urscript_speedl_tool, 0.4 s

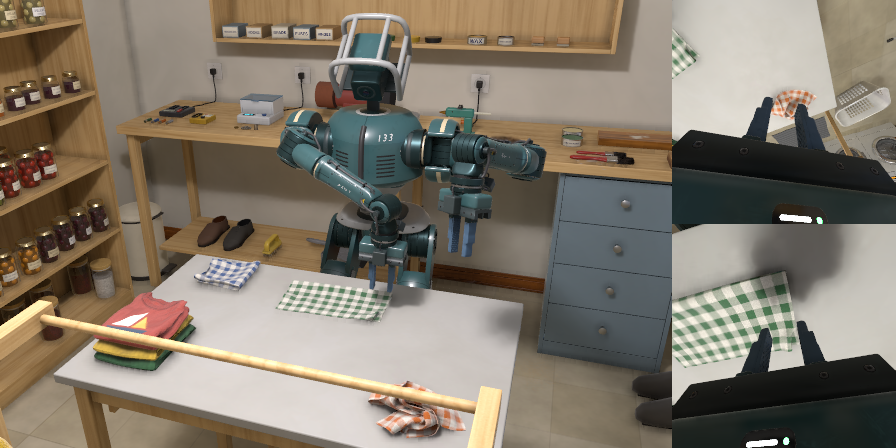R 96 793 1380, -4 100 1, 95 4 -31, 34. L 246 597 1184, -8 97 -23, 53 -15 -83, 31. Base. Camera 1661, -1 41 91, 100 2 0

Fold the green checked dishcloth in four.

speedl(in_tool([-0.004, 0.001, 0.018, 0.00, 0.00, 0.00]), a=5) # right
rq_move(176) # right
speedl(in_tool([0.000, 0.000, 0.002, -0.01, 0.01, 0.01]), a=5) # left
rq_move(183) # left
set_base([0.000, 0.000, 0.000])
